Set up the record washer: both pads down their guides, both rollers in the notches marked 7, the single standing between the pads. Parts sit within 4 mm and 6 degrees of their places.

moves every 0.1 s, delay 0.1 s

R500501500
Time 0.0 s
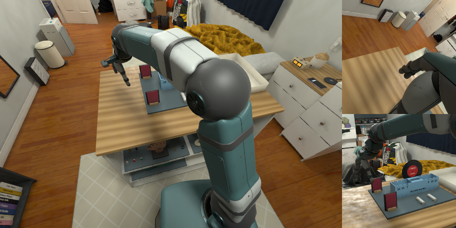C552 R447602385500600500440500580096t515488623i521606624m504606625e521542294

B504500494
B514500479
R501502502 B527499460
R502503503 B535498447
B536498446
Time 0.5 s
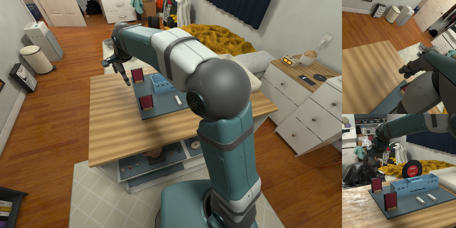C552 R447602385500600500440500580096t515488623i521606624m504606625e520542292

B530499456
B519499473
hold
R499500497
hold
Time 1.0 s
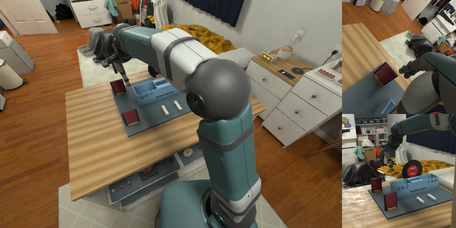C552 R447602385500600500440500580096t515488623i521606624m504606625e521542294

R501501501
hold
hold
R500501500
hold
hold
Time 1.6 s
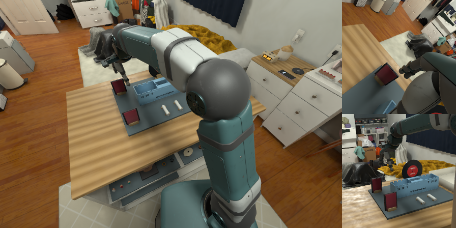C552 R447602385500600500440500580096t515488623i521606624m504606625e521542294

R487507517501497498500t500503501i500497501m500496500
R473513535502494496500t500512501i500488501m500488500
R466517544503492495500m500488500
R468516542503492496500t500513500i500488500m500488500
R472516537503493497500t500511500i500490500m500488500
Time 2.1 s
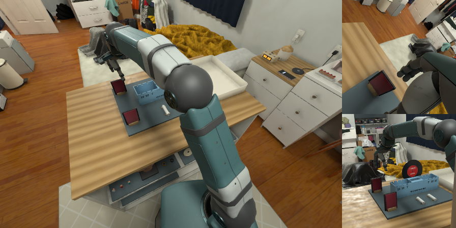C552 R434607401507600503432502573078t515501624i521593625m504594625e508558311

R474518533503494497500t500512500i500488500m500488500
R480524525503495498500t500514500i500489500m500488500
R488534516502497499500t500501500i500499500m500497500
R494529508t500509499i500495499m500497499
R498514503t500503500i500495500m500496500
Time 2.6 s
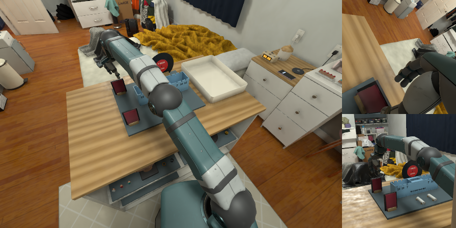C552 R426620413511599506427503568054t515513625i521582626m504581625e499578323

Ri500495500
Rt500507500i500495500m500497500
Rt500499500i500499500m500499500
R500505500t500504500i500495500m500495500
R500513500500499500500t500503500i500495500
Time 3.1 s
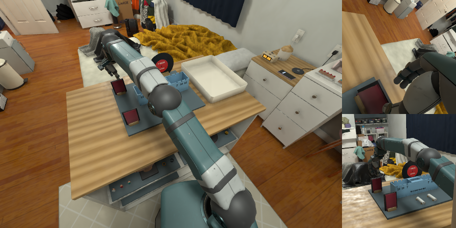C552 R425621413510599507427503568042t515519624i521575625m504577625e498579323

R501518500i500495500m500495500
R501517500t500504500i500495500m500495500
R501515500500500500500t500504500i500495500m500495500
R500516500t500504500i500495500m500495500
R500512499t500504500i500495500m500495500
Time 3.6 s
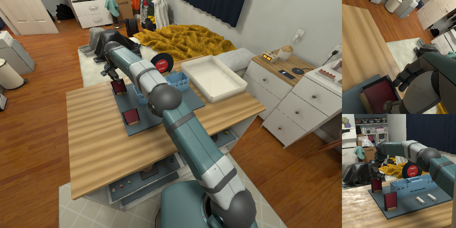C552 R425630414510599507426503567028t515524624i521567625m504568625e498578323

Rt500504500i500495500m500495500
Rt500505500i500495500m500495500
Rt500505500i500495500m500495500
Rt500505500i500495500m500495500
R501501500t499500500i500499500m500495500
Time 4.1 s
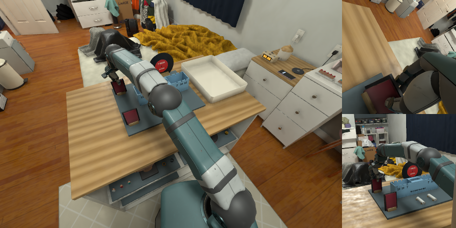C552 R425632413510599507426503567016t515530625i521561626m504561625e498578323

Rt500499500m500495500
Ri500500499m500495500
Rm500495500
Rt500503499i500498499
Rt500508498i500495499m500499499
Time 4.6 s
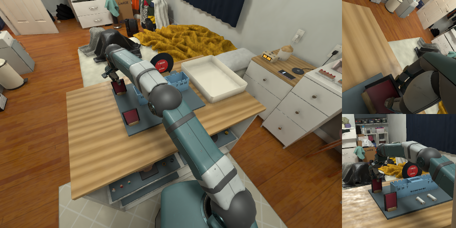C552 R425632413510599507426503567013t516529625i521560625m504554626e498578323

Rt500513497i500493498m500499498
Rt500514497i499492498m500498498
Rm500497498
Ri499491497m500496498
Rt500511497
hold
R500502500
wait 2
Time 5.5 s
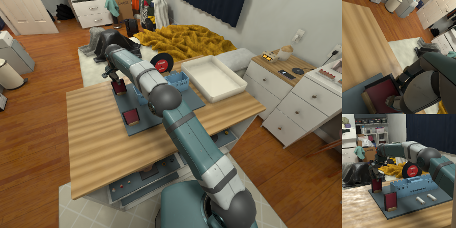C552 R425632414510599507426503568010t516532625i520559625m504554625e498578323

R500489499
R501475499
R506466499
R513466500501500499500
R525469501501500499500
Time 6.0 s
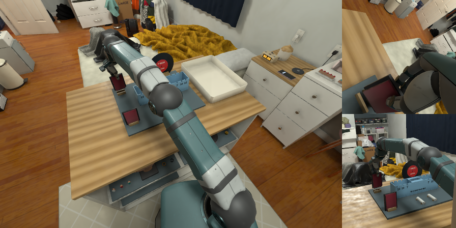C552 R427621413511599507426503568010t515532625i521559625m504555625e499577323

R536473501502501498500
R542476501502501498500
R545479501502501497500
R546485501501501497500
R548489502501502497500
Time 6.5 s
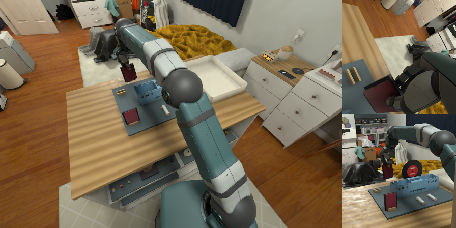C552 R447607414515598511427503569010t515532625i521559625m504555625e510562317

R548494502501503497500
R547498502502503497500
R546502502502503497500
R546504502501503497500
R547505503501503497500
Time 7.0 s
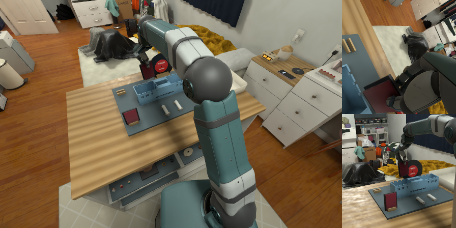C552 R472605415520597513431504572010t515532625i521559625m504555625e522551311

R544505502501503497500
R528504501
R510502501
hold
hold
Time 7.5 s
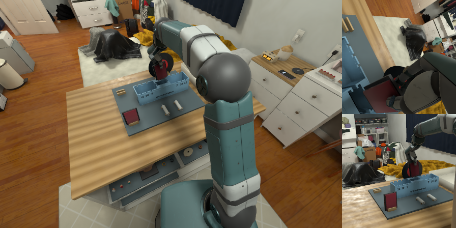C552 R487606416523596513434506575010t515532625i521559625m504555625e528547308

hold
hold
R500505500498501500500
R500509500496502500500
R500511500
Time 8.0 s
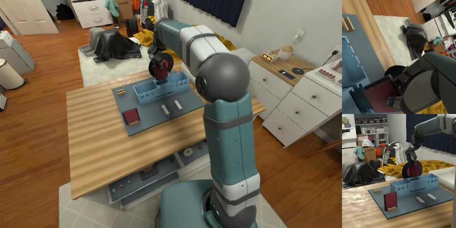C552 R487608416523597511434507575010t515532625i521559625m504555625e528547308

R500509500
R500505501
R498503502
R497501501
R496501499
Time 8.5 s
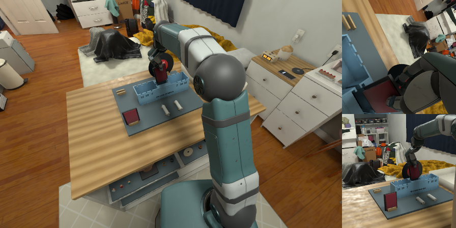C552 R486610416523597509435509575010t514532625i521559625m504555625e527549310

R496501498499500500500t502511496
R496502498
R498503499
R500505499
R501507499
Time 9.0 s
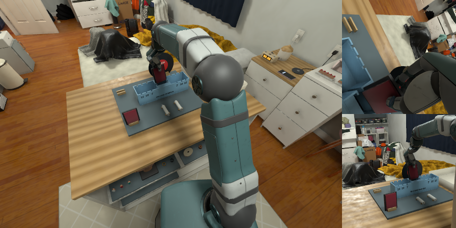C552 R484611416523597508435509575010t515532624i521559625m504555625e526549310

R501506499
R501504500
R500502500
hold
hold
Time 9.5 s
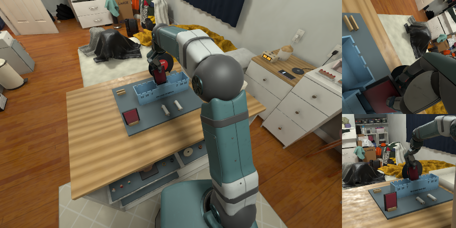C552 R485613416523597508435509575010t515532624i521559625m504555625e526549310

R503502501501500500500
R505504502
R505506502
R505507502500500499500
R504511502
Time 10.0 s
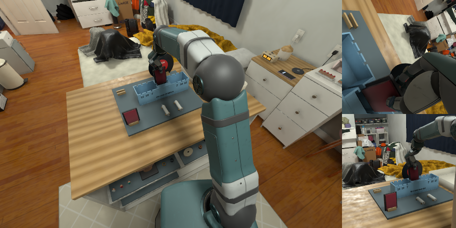C552 R486615416524597509435509576010t515532624i521558625m504555625e527549310

R503516501
R501523501
R501527500
R501525500
R501520500
